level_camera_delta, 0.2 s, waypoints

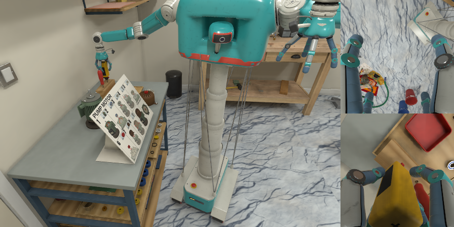R -488 525 1359, -1 100 0, -12 0 -99, 56, tips 0 -34 124, 35 0 123, 0 35 123, -35 0 123. L 409 224 597, 0 100 0, -89 0 46, 126, tips 0 73 123, 73 0 123, 0 -73 123, -73 0 123. Base. Camera 1528, -2 56 83, 100 3 0

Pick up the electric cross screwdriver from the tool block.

R500514500500499500488t500506500i494500500m500492500r508500500 L500500500500500500500 B500500500
